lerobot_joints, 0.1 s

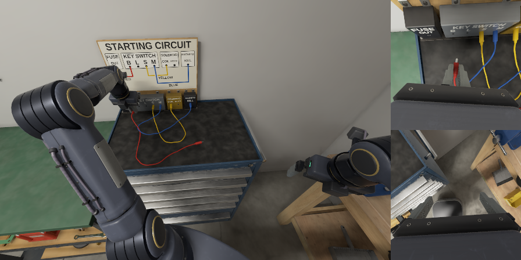R joints -7 -6 17 114 -27 63 31, 376 -175 148, 34 0 -94, 0 -100 0, 110. L joints 34 18 -3 75 -10 57 -15, 464 566 89, 31 12 -94, 37 -93 0, 11. Torso joints 503. Base. Head 25 45. Camera 45 36 559, 64 30 -71, 43 -90 0
{"right_j1.pos": -7.5, "right_j2.pos": -5.7, "right_j3.pos": 16.8, "right_j4.pos": 113.6, "right_j5.pos": -27.3, "right_j6.pos": 63.3, "right_j7.pos": 31.1, "right_grip.pos": 100, "left_j1.pos": 34.2, "left_j2.pos": 17.6, "left_j3.pos": -3.1, "left_j4.pos": 74.8, "left_j5.pos": -10.1, "left_j6.pos": 56.8, "left_j7.pos": -15.1, "left_grip.pos": 10, "t1.pos": 503.0, "forward.pos": 0.0, "left.pos": 0.0, "turn_left.pos": 0.0, "pan.pos": 25.3, "tilt.pos": 45.0}

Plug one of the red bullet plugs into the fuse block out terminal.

{"right_j1.pos": -7.5, "right_j2.pos": -5.7, "right_j3.pos": 16.8, "right_j4.pos": 113.6, "right_j5.pos": -27.3, "right_j6.pos": 63.3, "right_j7.pos": 31.1, "right_grip.pos": 100, "left_j1.pos": 37.3, "left_j2.pos": 21.7, "left_j3.pos": -5.2, "left_j4.pos": 69.8, "left_j5.pos": -8.6, "left_j6.pos": 56.0, "left_j7.pos": -13.4, "left_grip.pos": 0, "t1.pos": 503.0, "forward.pos": 0.2, "left.pos": 0.1, "turn_left.pos": 0.0, "pan.pos": 25.3, "tilt.pos": 45.0}
